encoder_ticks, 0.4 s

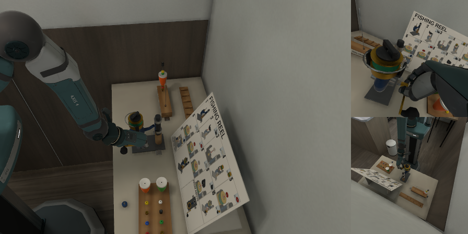R joints -14 42 129 -30 29, 513 142 104, 1 30 -95, 99 -15 -4, 7, tips 24 34 124, 21 61 126, 5 51 122. Torso joints 737. Base. Camera 556 -442 973, 11 63 -77, 99 -12 4
1890,2528,3517,1711,2376,7,24,34,124,21,61,126,5,51,122,737,0,0,2048

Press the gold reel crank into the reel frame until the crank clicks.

1887,2520,3503,1755,2365,0,23,54,116,20,44,120,5,50,122,737,0,0,2048
